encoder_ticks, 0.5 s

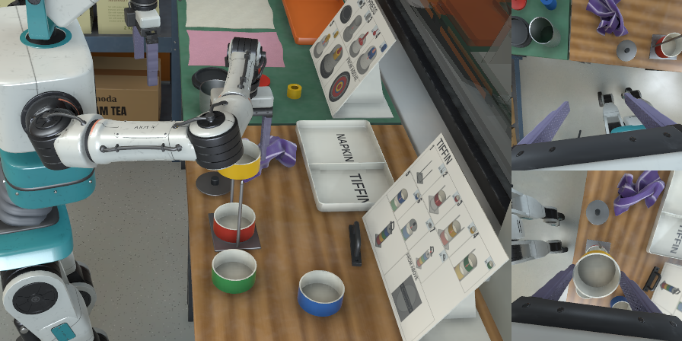R joints 106 38 -96 103 103 -91 -15, 445 -153 232, 0 0 -100, 98 -19 0, 99. L joints 108 54 -81 128 113 -101 77, 320 200 280, 0 0 -100, 0 -100 0, 128. Torso joints 385. Base. Camera -53 -1406 1222, 32 73 -61, 93 -35 7
3259,2476,955,3216,3224,1011,1882,99,3273,2666,1125,3508,3333,895,2926,128,385,0,0,2048

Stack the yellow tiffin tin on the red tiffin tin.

3147,2475,876,3237,3102,1137,1901,85,3274,2666,1125,3507,3334,894,2926,128,384,0,0,2048
